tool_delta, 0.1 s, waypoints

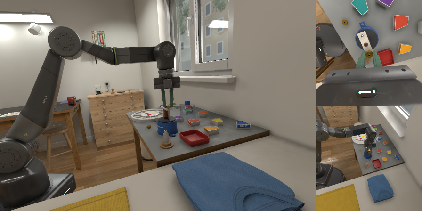R 33 140 665, 0 100 0, 100 0 7, 20. Camera 280, -2 21 98, 100 8 0

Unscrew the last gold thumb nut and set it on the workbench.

R501500499499500445480
